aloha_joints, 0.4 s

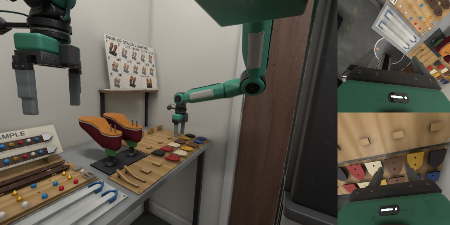R joints -2 36 -9 82 36 -75 1, 433 -483 59, 1 0 -100, 2 -100 0, 64. L joints 47 52 -81 135 -126 89 -69, 340 193 301, 0 0 -100, 50 -86 0, 110. Torso joints 924. Base. Camera -37 343 353, 55 -82 -18, -83 -56 5
[0.820, 0.916, -1.421, 2.351, -2.208, 1.559, -1.211, 1.00, -0.043, 0.629, -0.150, 1.425, 0.633, -1.314, 0.020, 0.58, 0.924, 0.000, 0.000, 0.000]

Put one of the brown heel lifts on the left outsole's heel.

[0.819, 0.916, -1.422, 2.352, -2.209, 1.559, -1.210, 1.00, -0.011, 0.592, -0.180, 1.310, 0.615, -1.237, -0.024, 0.58, 0.924, 0.000, 0.000, 0.000]
